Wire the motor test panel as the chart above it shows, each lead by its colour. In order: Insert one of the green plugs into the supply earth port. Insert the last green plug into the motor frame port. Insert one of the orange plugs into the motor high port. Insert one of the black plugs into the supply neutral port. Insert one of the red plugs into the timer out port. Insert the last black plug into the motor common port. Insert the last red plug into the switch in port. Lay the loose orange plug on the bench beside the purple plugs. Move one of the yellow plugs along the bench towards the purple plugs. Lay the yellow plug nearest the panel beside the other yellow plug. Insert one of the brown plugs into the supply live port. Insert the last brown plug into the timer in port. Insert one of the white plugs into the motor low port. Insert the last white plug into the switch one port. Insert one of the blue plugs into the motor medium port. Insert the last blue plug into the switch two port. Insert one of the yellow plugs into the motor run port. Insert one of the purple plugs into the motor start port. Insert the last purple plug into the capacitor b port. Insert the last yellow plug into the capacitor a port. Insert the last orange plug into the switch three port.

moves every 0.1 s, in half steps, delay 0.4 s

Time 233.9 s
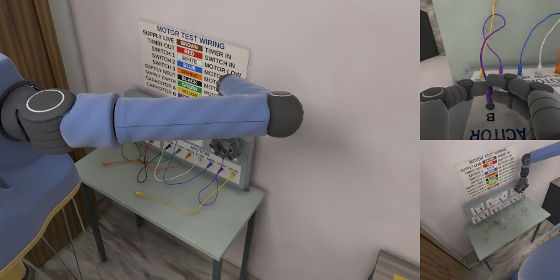C537 R526741538506599508423500564000t500487659i515503659m485514661e546617435

R509496518
hold
hold
R503496507i500486491
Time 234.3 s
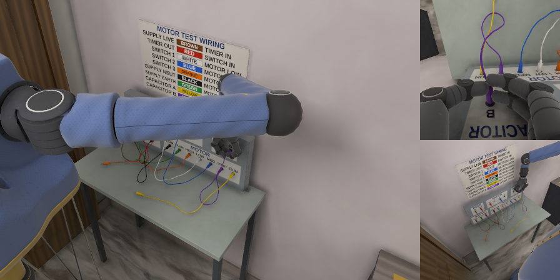C537 R528741540507599508423500564000t500487659i515503659m485514661e546617437

R501496503t500514490i500493494m500487492
R497496501t500502497i500506499m500497497
R497496501t500494500i500514501m500504499
R496496499t500492501i500516502m500505500
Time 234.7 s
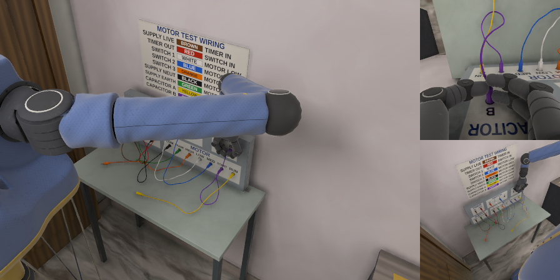C537 R528741541507599508423500563000t500487659i515502659m485514661e546617437

R496492499t500493501i500513501m500505500
R495480497i500505500m500505500
R490466490i500502500m500505500
R474460478500494500500t500498500i500502500m500505500
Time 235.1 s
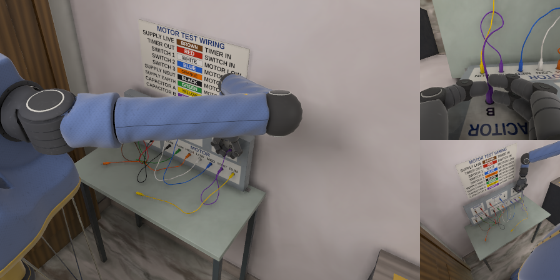C537 R528741541507599508423500564008t500483658i515511659m485516660e546617436

R454462464500486500500m500502500e499488473
R429474451500478500500t500499500m500499500e500490468
R409488442498472499500
R400506448500462500500
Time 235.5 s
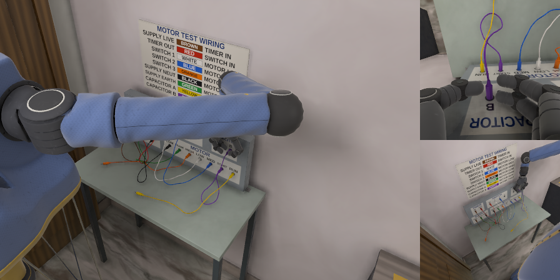C537 R527736539507599508422500563020t500478659i515520660m485522660e546615433

R395522459499452502500
R393534475499446502500
R393544490499442502500e500516543
R395552498499438502500e498518559
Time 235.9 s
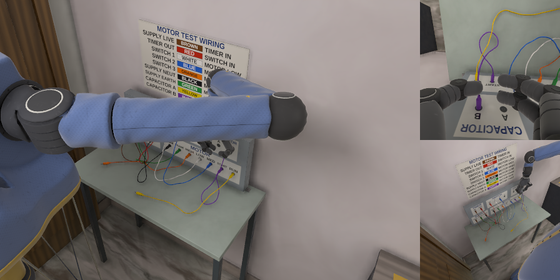C537 R510732528506599510412500547023t500477659i515522660m485522660e547615427

R396556504499436502500e496524570
R397556505499436502500e493532575
R398556503502436501500e488534574
R398556503502436501500
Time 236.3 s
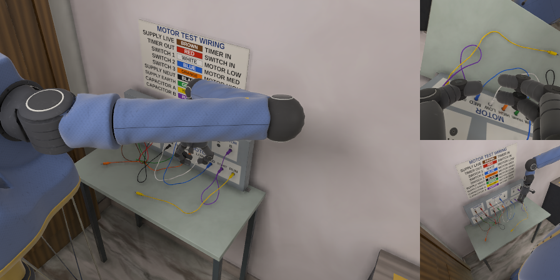C537 R487741524501599511400501506022t500477659i515522660m485522660e546618437

R398556503501436503500
R400556504499436502500e474542591
R402556506500440500500e470544593
R410558504502446501500e467548580
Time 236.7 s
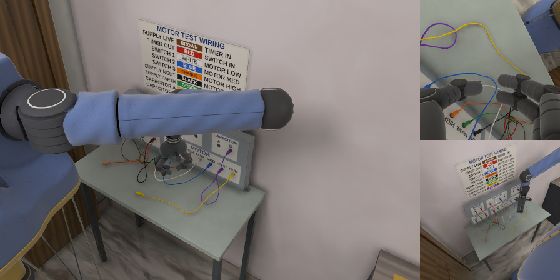C537 R465755524496600509409500458022t500477659i515522660m485522660e543625458

R423562503502452501500
R448566501502468501500
R468568500502482501500
R488556499
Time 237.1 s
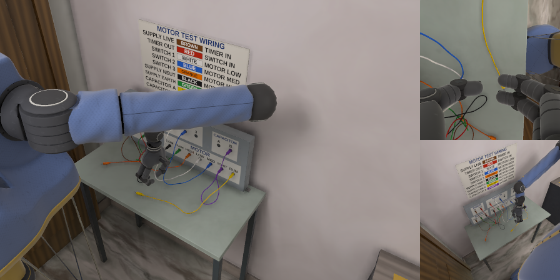C537 R443768525493600505439500421022t500477659i515522660m485522660e535635480

R496538499
R498518499500500500500
hold
hold
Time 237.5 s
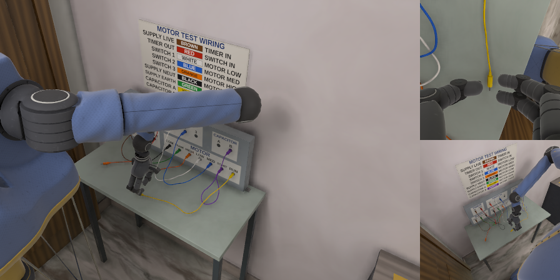C537 R433783526491600504458500409022t500477659i515522660m485521660e529647488

hold
R497510501500498500500e500502500
R496524502500496500500e496512502
R496526502e498518496
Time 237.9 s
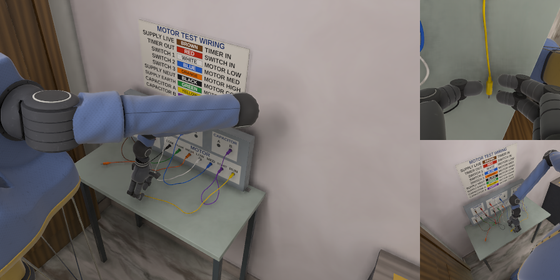C537 R433787526491600504458500409022t500477659i515522660m485521660e529649488

R498522499501498498500e499516494
R497512498e503506495
R497502498502500501500
hold
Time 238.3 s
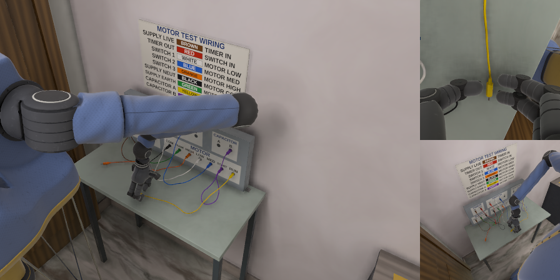C537 R433791526491600503460499408022t500477659i515522660m485521660e528651489

Rt500505500i500497501m500496500
Ri500496501m500495500
Rt500505500m500495500
Rt500504500i500496501m500495500
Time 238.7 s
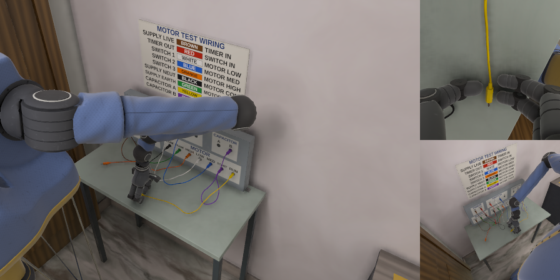C537 R433793526491600504460500408022t500477659i515521659m485521660e528652488

Ri500496501m500495500
Rt500503500i500496501m500495500
Rt500499500i500496501m500499500
Ri500496501m500501500
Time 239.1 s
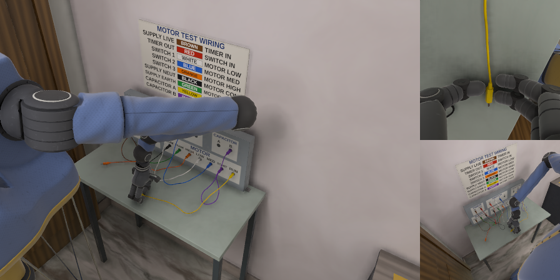C537 R433793526491600504460500408012t500482659i515517659m485517660e528652488

Ri500496501
Ri500496501
Ri500496501
Ri500496501
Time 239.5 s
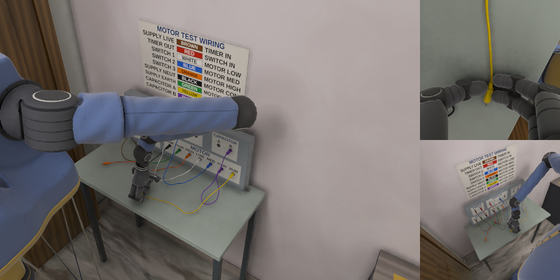C537 R433793526491600504460500408007t500484659i515512659m485513660e528652488

Ri500496501
Ri500496501
Rt500504498i500499499m500497498
Rt500510495i500495497m500492496
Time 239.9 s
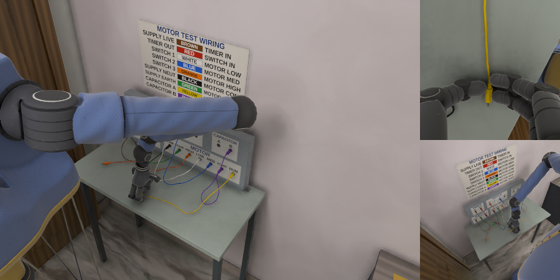C537 R433793526491600504460500408006t500483659i515508659m485514660e528652488

Rt500515492i500491494m500488494
hold
R498496499t500513493m500488494
R498490499t500513492i500490494
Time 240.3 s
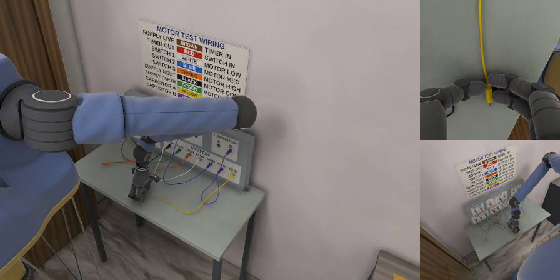C537 R433793526491600504460500408004t500483658i515505659m485514660e528652488

R498480499t500513493i500490495
R497468498t500510494i500492496m500490495
R496460499
R497462501
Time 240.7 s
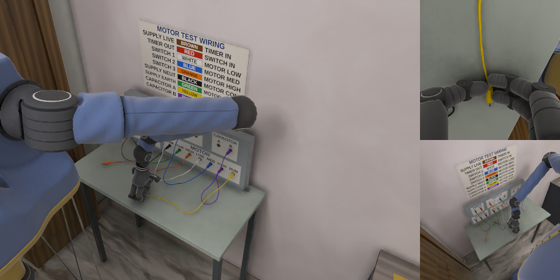C537 R433793526491600504460500408001t500486658i515505659m485514660e528652488

R498470499
R498482499
hold
hold
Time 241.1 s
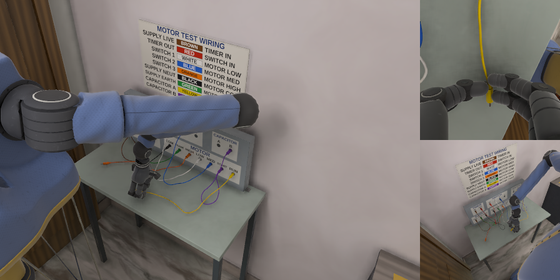C537 R433786526491599504460500408001t500486658i515505660m485514660e529647487

hold
hold
R503482499498504499500t500512493i500490494m500488494
R509462501498508499500t500513492i500489494m500487493e511470491
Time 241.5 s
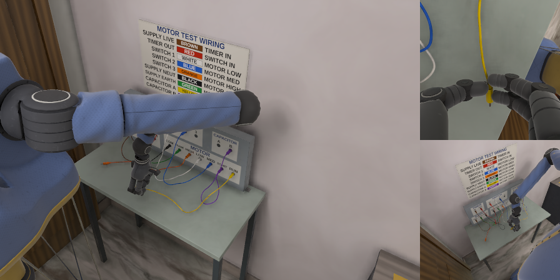C537 R433783526491599504460500408001t500486658i515505660m485514660e530646487

R518440502500514500500e519454476
R528420502501522498500t500514492e525444464
R539406500498530499500e528436452
R549400502498540499500t500516490i500488492m500485492e531430441
R564408502498552499500t500518489i500486491m500483491
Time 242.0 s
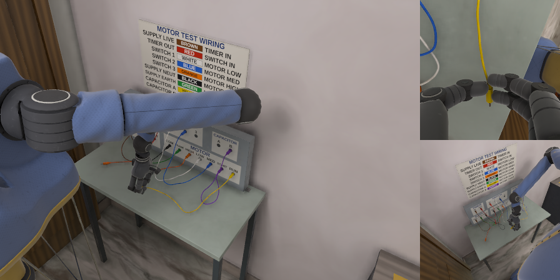C537 R435778526491600504456500410001t500486658i515505660m485514660e532640485

R576422499497562498500t500519487i500484490m500481490
R583438496497568498500t500519487
R584454497498570499500m500481489e523470416
R584462497498572499500t500520487
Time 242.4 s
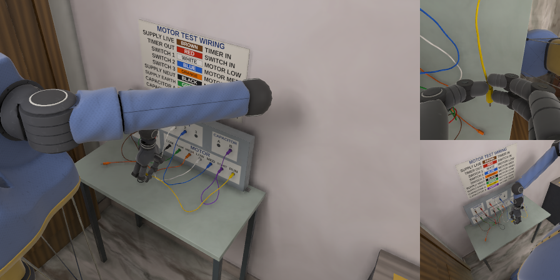C537 R445758527493600507434501425001t500486658i515505660m485514661e538626473

R584462494498572499500i500484490
R584464494497570498500e510482432
R586464498497572498500e508482438
R589466508498572499500e506484446
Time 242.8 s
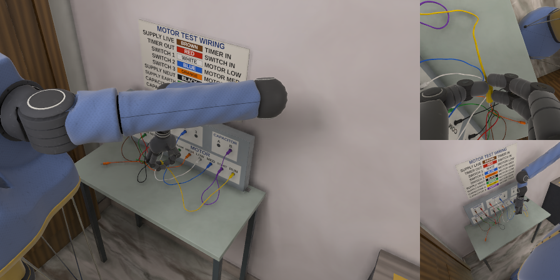C537 R464745527497600508405500469000t500486659i515504660m485513661e544618454

R592470517498568499500
R593480534498556499500
R587492550499542497500
R568506553499528497500
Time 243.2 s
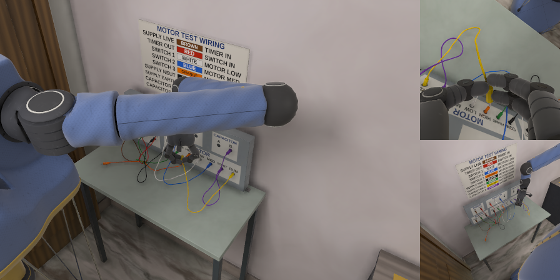C537 R481739526501600508401499517000t500487659i515504660m485513661e545616443

R545516548501514498500
R527518538501504498500e498506525
R516516526e498500521
R507508512t500519487i500485490m500482490e499504509
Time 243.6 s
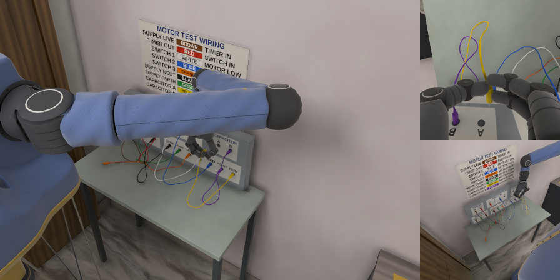C537 R504735535504600506419500559000t500487659i515504660m485513661e546614441

R498500503501500498500t500517489i500486491m500483491
Rt500515491i500488493m500485492
hold
hold
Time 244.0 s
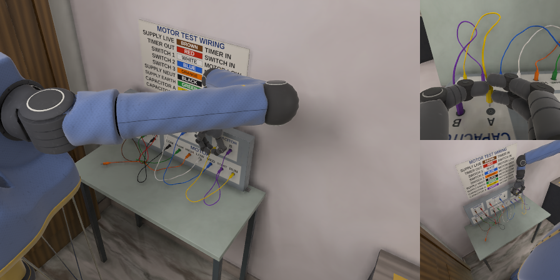C537 R511739543504600505422500562000t500487659i515504660m485513661e545615445

hold
R501496506
R505496511501498498500
R503498509
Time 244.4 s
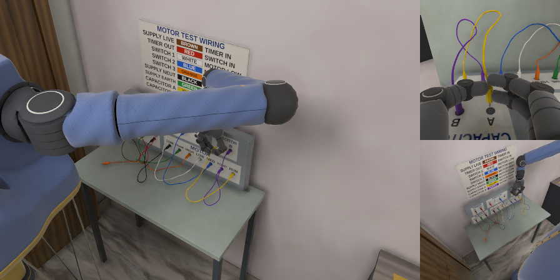C537 R511740543504600506422500562000t500487659i515504661m485513661e545615446

R503500507
R503502507
R503504509
R505500511
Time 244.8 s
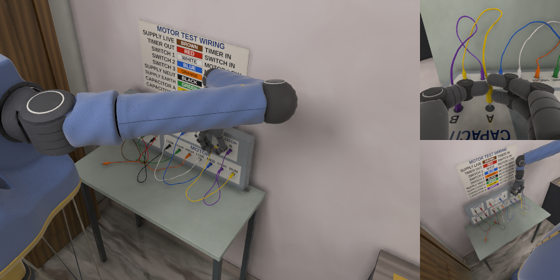C537 R512740545505600506421500562000t500487659i515504661m485513661e545615447

R505496511
R505496513t500517489i500486491m500484491
R507496515t500519487i500485489m500482489
R509496516t500521485i500483488m500481488
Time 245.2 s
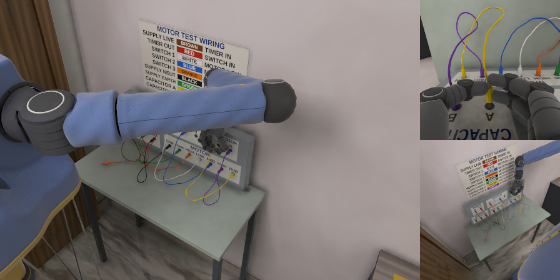C537 R513741547505600506421500562000t500486659i515505661m485513661e545615448

R509496518
Rt500520486
hold
hold
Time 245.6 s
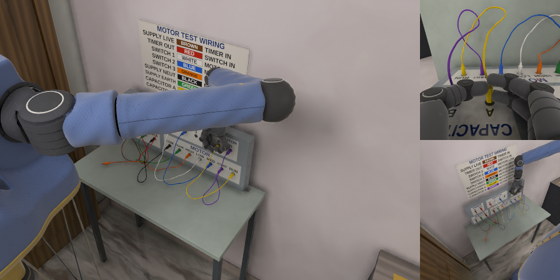C537 R515741549505600506421500562000t500487659i515504661m485513662e544615450

R503496507t500518487i500486490m500483489
R501496503t500509493i500498495m500492494
R497496501t500497499i500510499m500502498
R497496501t500493501i500514500m500505499
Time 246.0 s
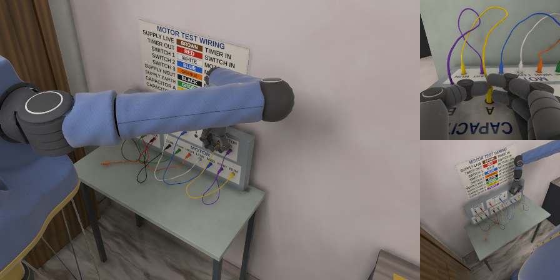C537 R515741549505600506421500561000t500487659i515504660m485513661e544616450

Rt500492501i500514501m500506500
R494492498i500508501m500505500
R493478495t500498499i500503500m500505500
R491466492500498500500t500498500i500502500m500506500e502486487
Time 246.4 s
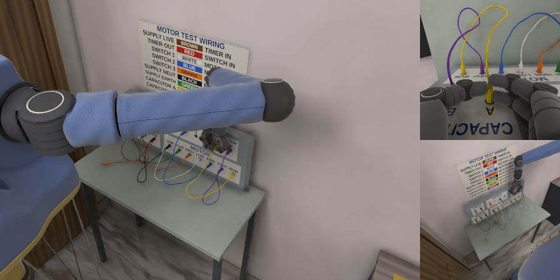C537 R515741549505600506421500562008t500484658i515512659m485515660e544616450

R478460475499492502500i500502500m500503500e502482479
R459460457499484502500t500499500m500501500
R442476436500474500500m500499500
R429488420500464500500t500505500i500495500m500496500
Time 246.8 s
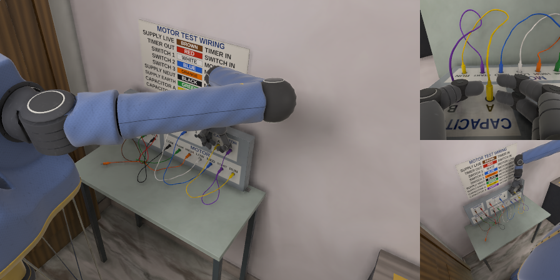C537 R515737548505600506421500561020t500478658i515520660m485522660e545614448

R422494415500460500500m500495500e504504445
R418496415500460500500i500495500m500495500e502502451
R413498421497458501500t500503500i500495500m500495500e503508463
R409502431497454501500t500503500i500495500m500495500e502510479
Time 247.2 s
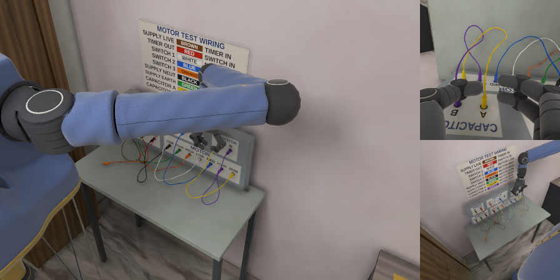C537 R503732535504600507410500544020t500478659i515520660m485522660e546613438

R399514460499448502500t500503500i500495500m500495500e499508523
R392522492499442502500t500504500i500495500m500495500
R395530525499442502500t500504500i500495500m500495500
R401536549499446502500t500504500i500496500m500495500e483516621
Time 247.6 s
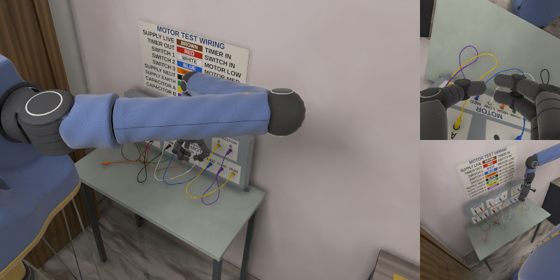C537 R485732517502600508401501513009t500483659i515514660m485515660e546614431

R404534558502448501500t500505500m500496500e475516626
R404534558502448501500t500501498i500498499m500499499e470524618
R407534558501450503500t500507495i500493496m500494497
R410534557501450503500t500513491i500488493m500489494e460526608
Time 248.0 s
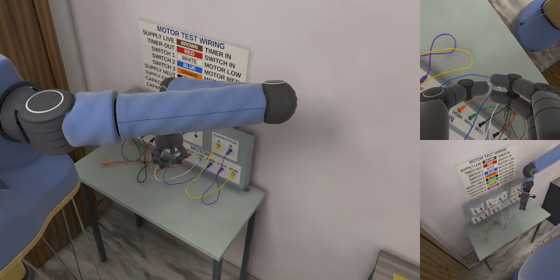C537 R462739521498600507405500470000t500488659i515508660m485510660e543615455

R407534558502448501500t500517489i500486491m500486492e452526610
R406536559502448501500t500512492i500490494m500490494e447530606
R408536561502448501500t500505498i500496498m500495498e444528600
R408534561503450502500t500501500i500499500m500499500e436528594
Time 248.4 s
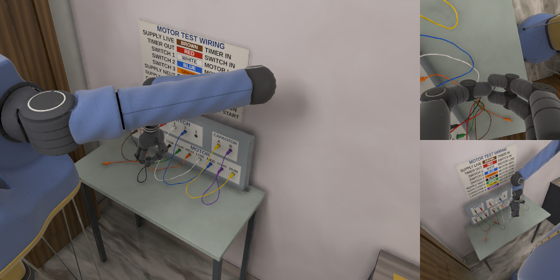C537 R442747534495600506424500435000t500493656i515504658m485505658e534620484

R407534558502450501500t500499501i500501501m500501501e434532590
R407534558502448501500t500497501i500503501m500503501e429532587
R408534561503450502500t500497501e425524582
R408536561502450501500e418522582
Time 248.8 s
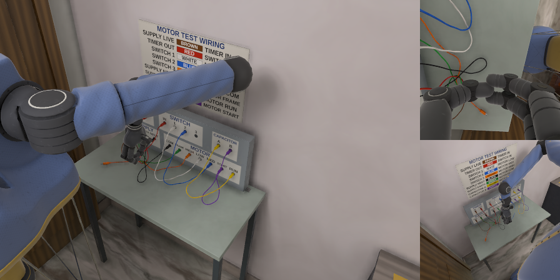C537 R421756548492600503455500411000t500494656i515504659m485504659e518626509

R409534562502450501500t500499500m500500499e414522577
R413536564502454501500t500507496i500494497m500494497e418524567
R428536574502466501500t500514491i500488493m500488493e423526556
R447542578502478501500t500517489i500486491m500486492e431530545
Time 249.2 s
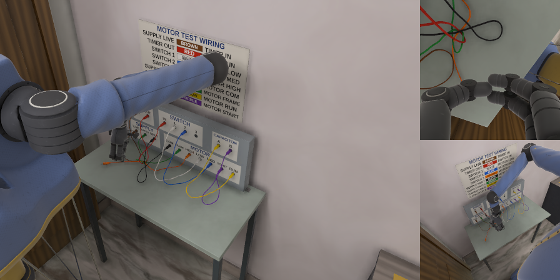C537 R400764561491600500494499400000t500491657i515507660m485507660e499632530

R470556555502490501500t500509494i500492495m500492495e453536526
R489566524t500502499i500498499m500498499e478546507
R498556506t500499500i500500499m500501500
R502540501t500499500i500501500
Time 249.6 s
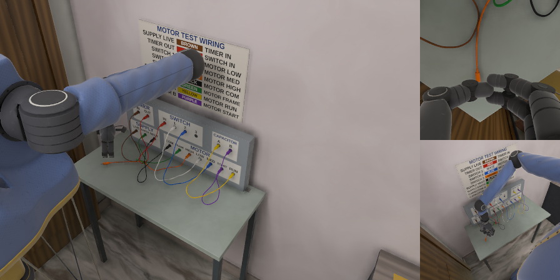C537 R384774577491600497521499402000t500495655i515504658m485504658e480637544

R499520497t500495501i500505501m500505501
Rt500487502i500513501m500512501
Rt500483504i500517502m500517502
Rt500487501
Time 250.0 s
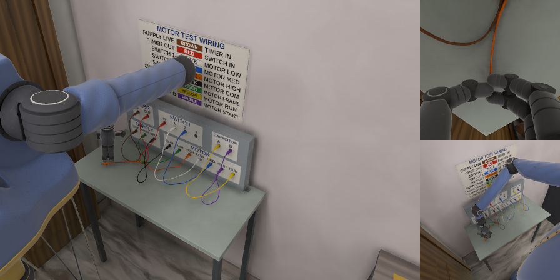C537 R383786581491600497523499403000t500493656i515505658m485505658e476645545

hold
Ri500502500
Rt500500501
Rt500501501
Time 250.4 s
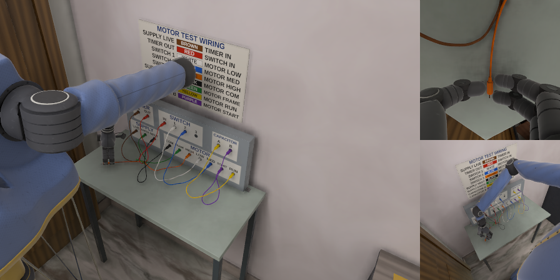C537 R383787580491600498522500403020t500478659i515520660m485520660e476646545

Rt500501500
Ri500499500m500499500
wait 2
R496512499500492500500
R494524498500486500500
R494528498
R495524497
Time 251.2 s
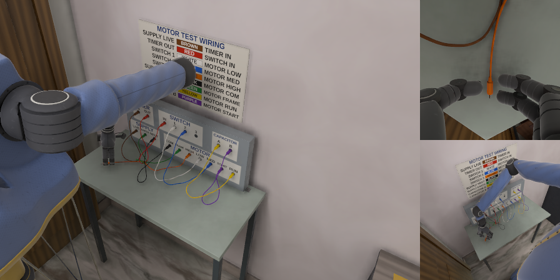C537 R383787580491600498522500402023t500477658i515522660m485522660e476646545

R497514498
hold
Rt500504500i500497500m500495499
Ri500496500
